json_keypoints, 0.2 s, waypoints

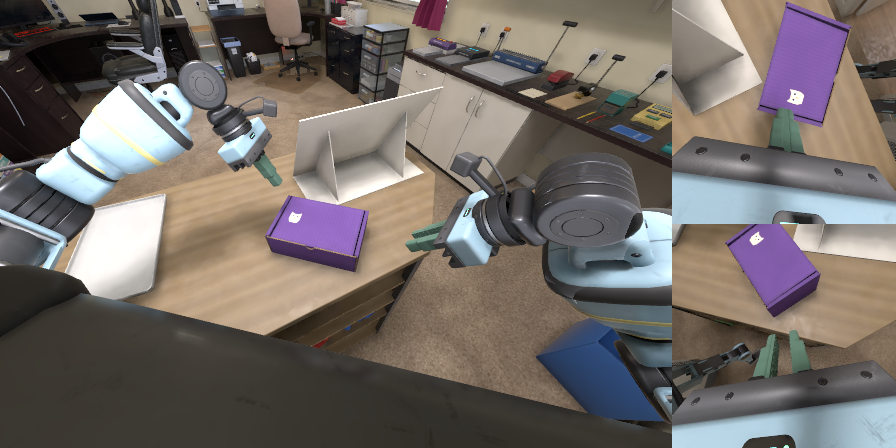R 413 -77 175, 23 53 -82, 91 -42 -1, 17. L 527 238 165, 1 -43 -90, -100 -1 -1, 0. Base. Head 12 51. Camera 159 18 503, 62 13 -78, 21 -98 0
{"right": {"points": [385.0, -140.2, 273.4, 396.4, -69.4, 175.5, 429.9, -84.7, 175.2]}, "left": {"points": [525.8, 289.4, 273.8, 516.9, 237.9, 165.3, 536.9, 238.1, 165.4]}, "base": [0.0, 0.0, 0.000], "head": [0.209, 0.888]}

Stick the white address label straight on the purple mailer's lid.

{"right": {"points": [385.9, -141.9, 273.0, 397.5, -70.9, 175.3, 431.0, -86.1, 175.1]}, "left": {"points": [526.3, 287.8, 273.7, 517.4, 236.4, 165.2, 537.4, 236.6, 165.3]}, "base": [2.8, -9.3, 0.022]}
